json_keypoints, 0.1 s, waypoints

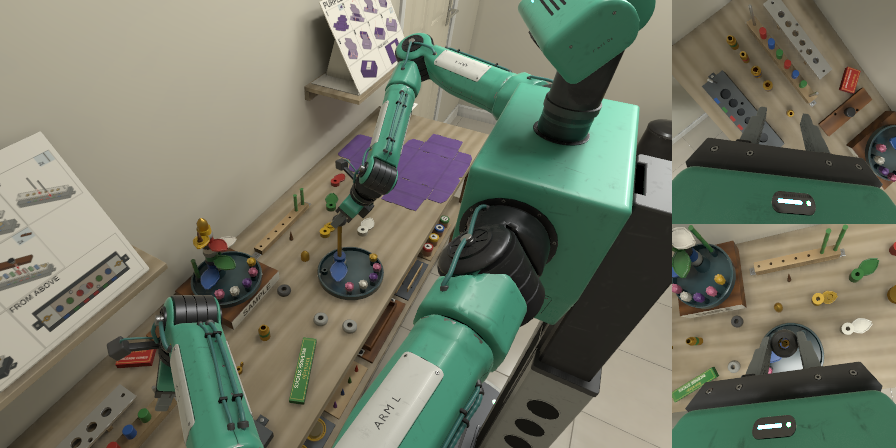R 490 -82 208, 50 -1 -87, -1 -100 0, 38. L 514 515 254, 33 27 -90, 65 -76 1, 51. Base. Camera 72 670 975, 37 -64 -67, -87 -49 0
{"right": {"points": [429.6, -81.4, 311.7, 490.0, -53.5, 207.8, 489.4, -111.2, 207.9]}, "left": {"points": [474.5, 481.7, 362.8, 536.9, 487.9, 254.5, 490.8, 541.5, 254.1]}, "base": [0.0, 0.0, 0.000]}

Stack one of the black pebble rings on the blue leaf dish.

{"right": {"points": [429.2, -81.7, 291.1, 489.7, -58.6, 187.2, 489.1, -106.5, 187.3]}, "left": {"points": [474.3, 481.9, 362.6, 536.7, 488.1, 254.4, 490.8, 541.8, 254.0]}, "base": [0.0, -0.6, 0.000]}
